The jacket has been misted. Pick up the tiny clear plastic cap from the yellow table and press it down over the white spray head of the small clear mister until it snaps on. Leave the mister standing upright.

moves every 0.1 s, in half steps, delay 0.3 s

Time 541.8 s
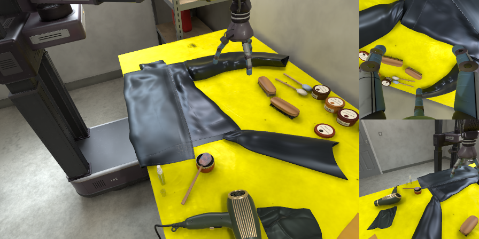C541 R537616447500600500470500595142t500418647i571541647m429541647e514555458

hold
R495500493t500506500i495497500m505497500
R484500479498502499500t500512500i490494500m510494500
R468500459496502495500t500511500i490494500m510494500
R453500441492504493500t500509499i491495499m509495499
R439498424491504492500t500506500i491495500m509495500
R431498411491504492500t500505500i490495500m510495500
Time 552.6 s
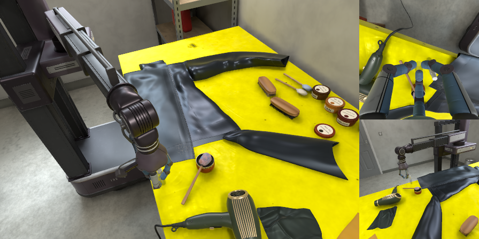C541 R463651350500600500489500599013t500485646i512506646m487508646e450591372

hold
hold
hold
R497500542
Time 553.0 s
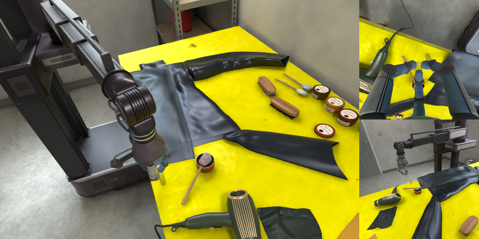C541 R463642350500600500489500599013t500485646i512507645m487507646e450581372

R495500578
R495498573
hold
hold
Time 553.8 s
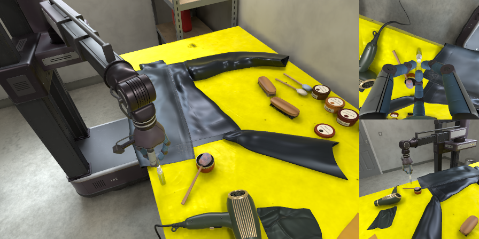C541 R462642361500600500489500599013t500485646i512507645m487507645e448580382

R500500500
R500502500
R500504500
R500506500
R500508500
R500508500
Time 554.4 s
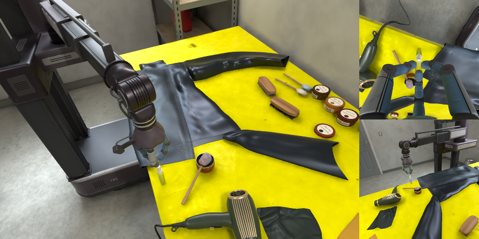C541 R462642361500600500489500599013t500485646i512507645m487507645e448580382

R500508500
R500510500
R500510500i496497498m505496497
R500512500
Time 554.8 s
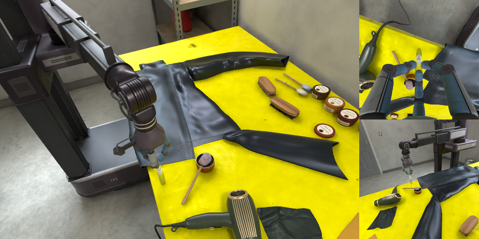C541 R462643361500600500489500599013t500485646i512507645m487507645e448582382

R500510500
R500512500
R500512500
R500512500
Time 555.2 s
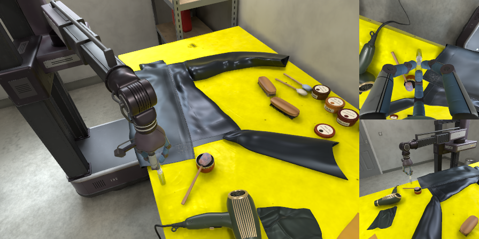C541 R462645361500600500489500599013t500485646i512506645m487507645e448584382

R500510500
R500510500
R500510500
R500510500
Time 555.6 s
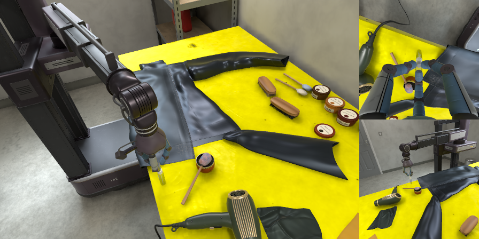C541 R462648361500600500489500599013t500485646i512506645m487507645e448586382

R500508500
R499506502
R500504500t500505498i495497498m506496498
R500504500
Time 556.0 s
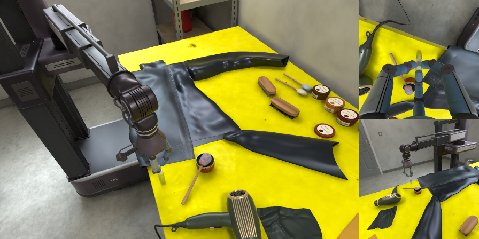C541 R462650361500600500489500599013t500485646i512506645m487507645e448588382

hold
hold
hold
hold
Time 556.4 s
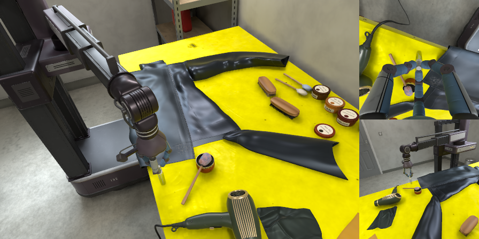C541 R462650361500600500489500599013t500485646i512506645m487507646e448589382

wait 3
Rt500506497i493496496m508495495
Rt500514492i483490489m518489488
Rt500524485i472484477m530483476
Rt500530479i465481468m536479467
Rt500526483i470484474m532481473
Rt500520488i476487482m526484480
hold
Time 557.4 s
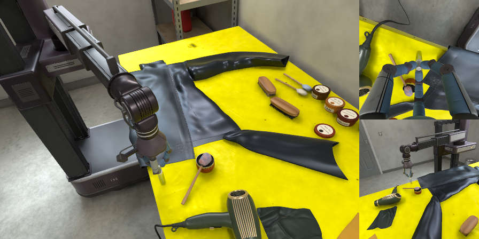C541 R462651361500600500489500599011t500486645i511505644m487507645e448589382

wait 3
R500504500
R500506500i475488482
R500508500t500522487i474487480m528483478
R501510498t500525484i470485476m531481473
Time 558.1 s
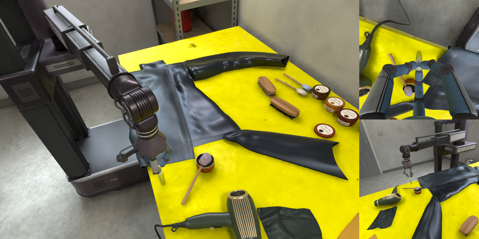C541 R462651361500600500489500599010t500487645i511505644m487507645e448589382

R501512498t500527481i468484472m534480469
R501514498t500529480i467482470m536480468
R501512498
R502502497e500498500
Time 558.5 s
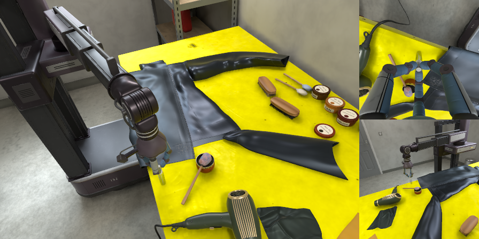C541 R462651361500600500489500599010t500487645i510505643m487507645e448590382

hold
R502502497
hold
hold
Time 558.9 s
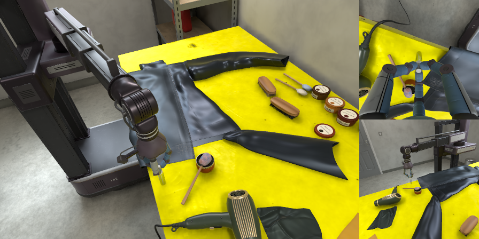C541 R462652361501600500489501599009t500487644i510504643m488507644e448591382

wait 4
Rt500525484i471485477m531482475
Rt500511494i486493492m515491492
Rt500499500i499500500m501500500
Ri501500500m499500500
Rt500498500i501500500m499500500
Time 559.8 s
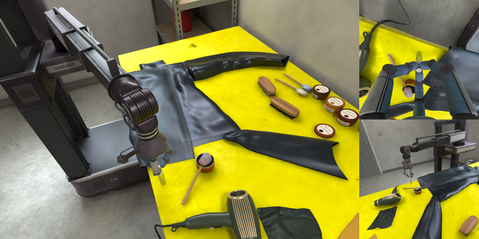C541 R462652361500600500489500599009t500488644i511504643m488507644e448591382

Rt500498500i501500500m499500500
Rt500497500i502501500m499501500
Rm499501500
hold
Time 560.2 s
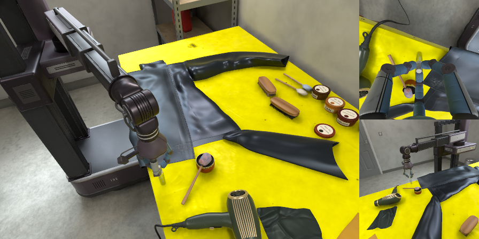C541 R462652361500600500489500599014t500485644i513505644m485509645e448591382

Rt500498500i502502500m499501500
Rt500497502i503503502m497501501
Rt500496502i504504502m497501501
Rt500496502i504503503m497501502
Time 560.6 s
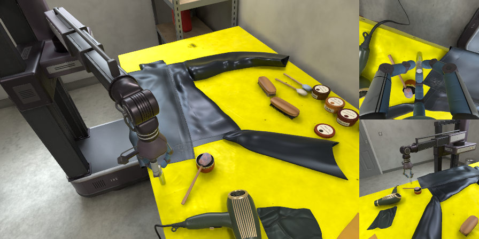C541 R462652361500600500489500599018t500483644i515506644m484510645e449591382

Ri503503502m498501501
hold
hold
R500498500
R500488500m499500500e499488502
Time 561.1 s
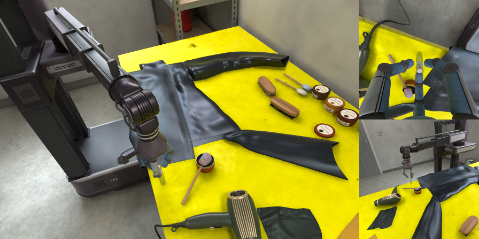C541 R463652361500600500489500599028t500478646i519511647m481511646e449591382

R500472500e499472502
R500452500e499458502
R500438500e499450502
R500434500e499448502
R500434500e499448502
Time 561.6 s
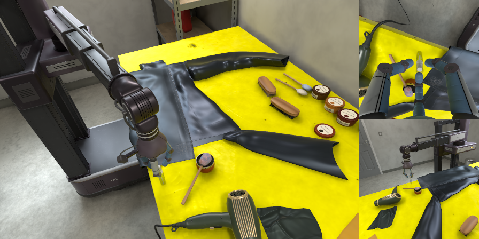C541 R463650361500600500489500599029t500478647i520511647m480511646e449589382

R500436500e499448502
R500436500e499448502
R500438500e499448502
R500448500e499448502
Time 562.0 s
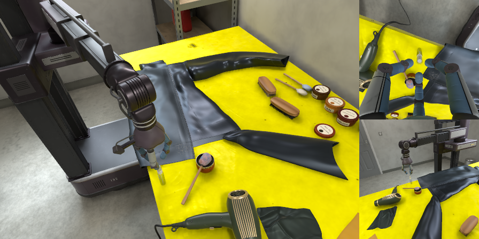C541 R463640361500600500489500599029t500478647i520511647m480511647e449579382

R500464500e499466502
hold
hold
hold
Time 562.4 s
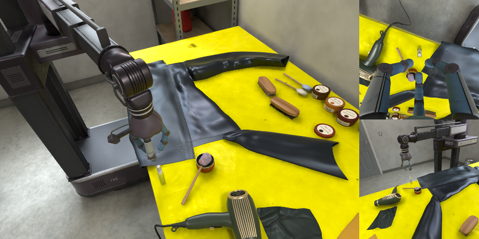C541 R463631361500600500489500599029t500478647i520511647m480511647e449569382

hold
hold
hold
hold
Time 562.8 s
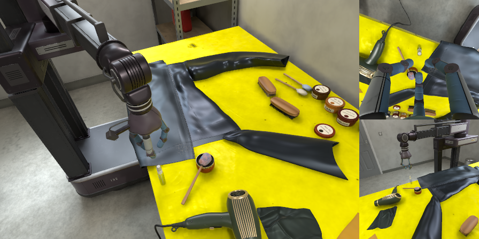C541 R463629361500600500489500599029t500478647i520511647m480511647e449567382

hold
hold
hold
hold
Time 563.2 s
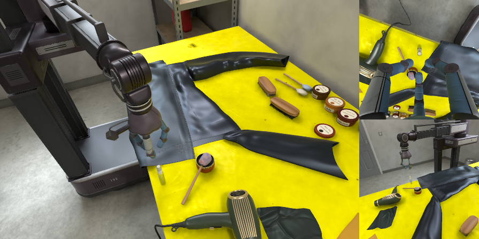C541 R462629361500600500489500599029t500478647i520511647m480511647e449567382

hold
hold
hold
hold
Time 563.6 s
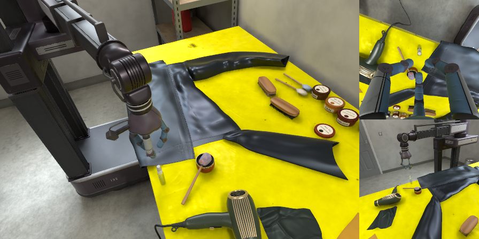C541 R462629361500600500489500599029t500478647i520511647m480511647e449567382

done
